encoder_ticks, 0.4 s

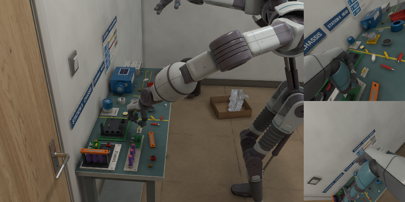R joints 105 36 -60 133 -126 100 -25, 603 26 1373, 46 73 -51, 70 -65 -30, 119, tips 21 -14 152, 30 130 154, 6 130 155. L joints 122 52 -143 96 -95 11 -166, 724 323 866, 1 0 -100, -83 56 -1, 0, tips 24 -43 133, 27 -71 135, 9 -55 81. Torso joints 518. Base. Camera 504 1614 1807, 10 -85 -52, -99 -11 -1
3239,2459,1369,3562,616,3189,1765,119,21,-14,152,30,130,154,6,130,155,3435,2639,420,3137,968,2171,154,0,24,-43,133,27,-71,135,9,-55,81,518,0,0,2048

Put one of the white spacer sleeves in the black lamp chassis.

3243,2459,1371,3562,618,3191,1765,119,21,-14,152,30,130,154,6,130,155,3342,2651,589,3097,736,2293,440,0,25,-46,132,28,-69,134,9,-55,81,517,0,0,2048
